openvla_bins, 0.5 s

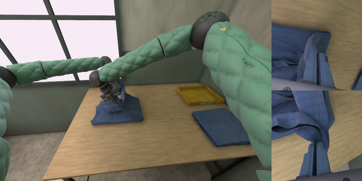R -105 84 626, 43 71 56, 90 -41 -18, 3. L -128 -56 820, 43 71 56, 90 -41 -18, 3. Base. Head 8 35. Camera 632, 0 -81 -58

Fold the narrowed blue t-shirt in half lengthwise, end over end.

90 160 146 129 136 118 14 90 161 147 130 135 118 13 128 128 128 128 128
